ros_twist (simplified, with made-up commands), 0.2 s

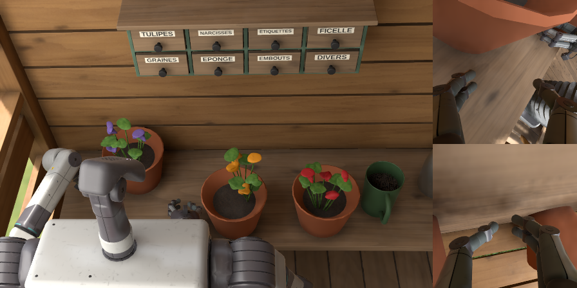R 560 -33 636, 83 14 -54, -8 99 12, 22, tips 0 -20 145, 12 19 147, -12 19 147. L 569 207 676, -3 -57 -82, -70 -58 42, 98, tips 0 58 145, 12 -57 146, -12 -57 146. Camera -469 -264 2260, 62 6 -78, 3 -100 -5

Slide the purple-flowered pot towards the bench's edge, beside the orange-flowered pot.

right_twist: {linear: {x: 0.080, y: 0.037, z: 0.004}, angular: {x: -0.12, y: -0.14, z: -0.11}}
right_gripper: {position: 0.022}
right_thumb: {thumb_x: 0.000, thumb_y: 0.000, thumb_z: 0.000}
right_index: {index_x: 0.000, index_y: 0.000, index_z: 0.000}
right_middle: {middle_x: 0.000, middle_y: 0.000, middle_z: 0.000}
left_twist: {linear: {x: 0.121, y: 0.062, z: -0.011}, angular: {x: -0.09, y: -0.52, z: -0.51}}
left_gripper: {position: 0.099}
left_thumb: {thumb_x: 0.000, thumb_y: 0.000, thumb_z: 0.000}
left_index: {index_x: 0.000, index_y: 0.000, index_z: 0.000}
left_middle: {middle_x: 0.000, middle_y: 0.000, middle_z: 0.000}
